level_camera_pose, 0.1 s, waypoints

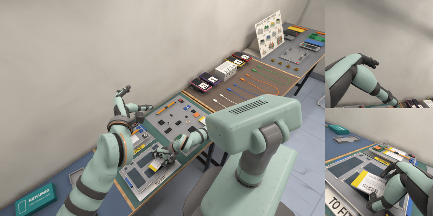R -88 889 434, -33 85 -42, -78 1 63, 28, tips 14 12 92, 14 68 92, 5 38 53. L -101 379 399, 54 37 75, 73 24 -64, 81, tips 13 10 103, 18 -89 104, 3 -89 105. Base. Camera 942, -5 73 68, 100 7 0
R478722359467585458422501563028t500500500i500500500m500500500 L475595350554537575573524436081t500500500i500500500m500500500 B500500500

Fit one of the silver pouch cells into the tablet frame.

R472725353461585465433500574014t499510497i502487496m500500501
